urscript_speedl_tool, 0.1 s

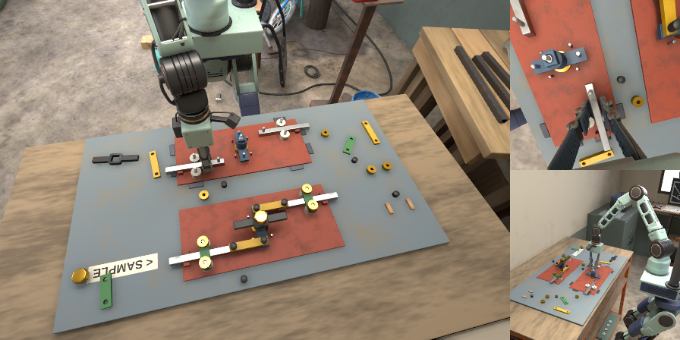R -117 573 376, 0 100 0, 21 0 -98, 22. Base. Camera 615, 2 85 52, 100 -2 0

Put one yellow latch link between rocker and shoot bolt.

speedl(in_tool([0.001, 0.001, -0.059, 0.00, 0.00, 0.00]), a=5)
rq_move(215)
set_base([0.000, 0.000, 0.00])
